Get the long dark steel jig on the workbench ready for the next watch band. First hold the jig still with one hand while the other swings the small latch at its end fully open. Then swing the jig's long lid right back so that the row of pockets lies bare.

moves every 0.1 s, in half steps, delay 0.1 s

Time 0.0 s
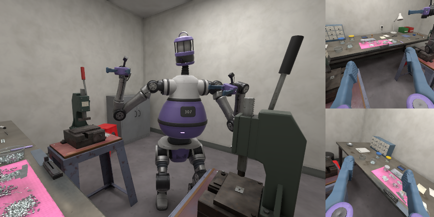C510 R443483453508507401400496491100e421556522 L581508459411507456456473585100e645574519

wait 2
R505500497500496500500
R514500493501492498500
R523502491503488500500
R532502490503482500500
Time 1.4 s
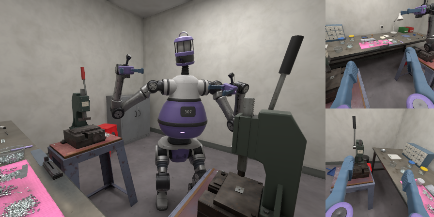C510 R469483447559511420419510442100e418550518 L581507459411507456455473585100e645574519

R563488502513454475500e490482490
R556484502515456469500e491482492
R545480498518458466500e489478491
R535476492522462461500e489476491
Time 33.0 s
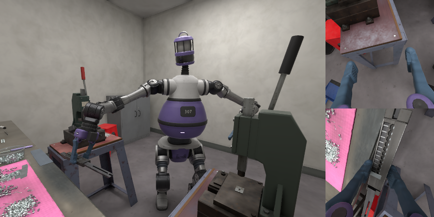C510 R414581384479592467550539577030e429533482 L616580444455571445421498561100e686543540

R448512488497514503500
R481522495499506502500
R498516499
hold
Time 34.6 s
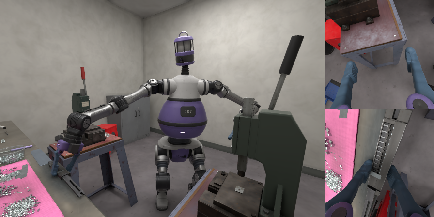C510 R403592381476592469556539573030e437533475 L616580444455570445421498562100e686543540

R500496500500500500500
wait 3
R500500500500500500520
hold
hold
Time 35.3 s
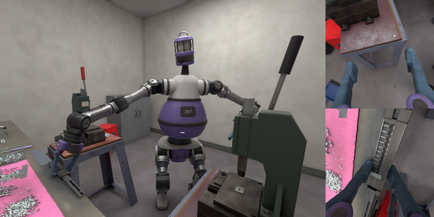C510 R403592381476592469556539573034e437533475 L616580444455570445421498562100e686543540

hold
hold
R500492500497500503500
R502484501493500505500
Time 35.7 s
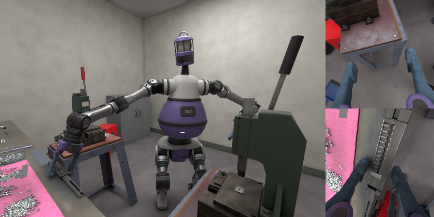C510 R403592381476592469556540573050e436533476 L616580444455570445421498562100e686543540

R502480501493500505500
R500478503493500505500
R500482497495500503500
R494488495496500502500
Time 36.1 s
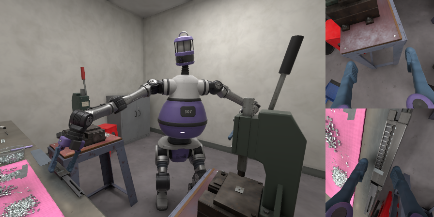C510 R403587381472589464555546570050e432534480 L616580444455570445421498562100e686543540

R493494489
R490498487
R490500484
R490500487 L500500500
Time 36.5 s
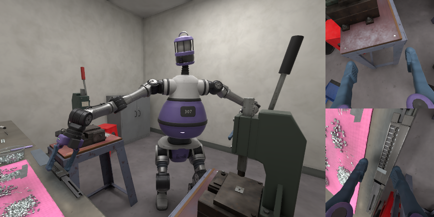C510 R401586379472589463555546570050e435532476 L616580444455570445421498562100e686543540

R495500493
R497500497
hold
hold
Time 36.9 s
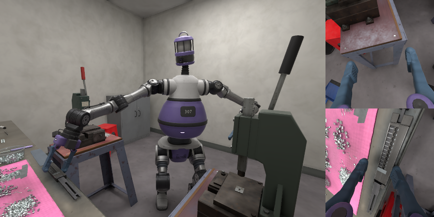C510 R400586377472589463554546570050e436532475 L616580444455570445421498562100e686543540

R505486507
R510468513499500502540
R513454521499500502540
R520446527499500502540
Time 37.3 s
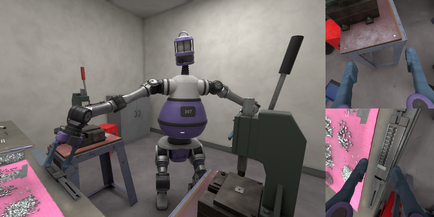C510 R402580380471588462554548569052e430532480 L616580444455570445421498562100e686543540

R524438530496500502540
R526432534495500503529
R528432536495500503500
R526438532495500503500
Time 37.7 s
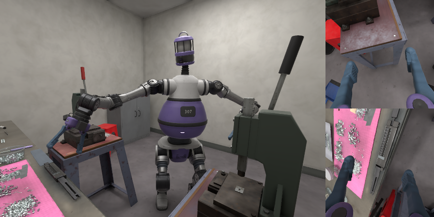C510 R408566387468585459552552567100e422530489 L616580444455570445421498562100e686543540

R518452525496500502500
R512466517499500502500
R506482508
R503494503500500500500
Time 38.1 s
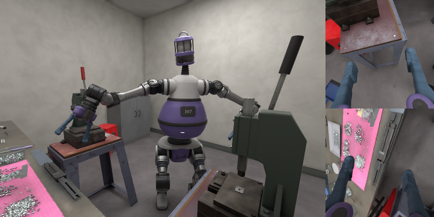C510 R411558391467584457551554566100e418528492 L616580444455570445421498562100e686543540

hold
hold
hold
hold
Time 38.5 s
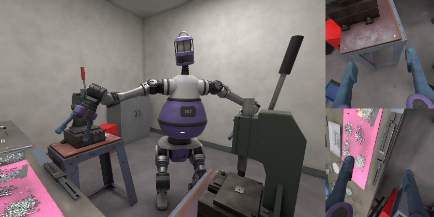C510 R411558391467584457552554566100e418528493 L616580444455570445421498562100e686543540

hold
hold
hold
hold
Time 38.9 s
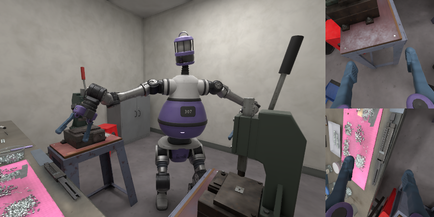C510 R411558391467584457552554566100e418528493 L616580444455570445421498562100e686543540

hold
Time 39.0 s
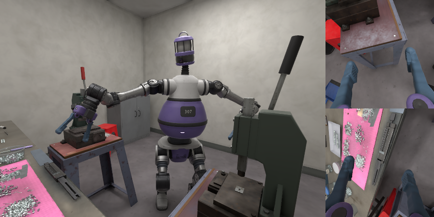C510 R411558391467584457552554566100e418528493 L616580444455570445421498562100e686543540

hold
hold
hold
hold
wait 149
done
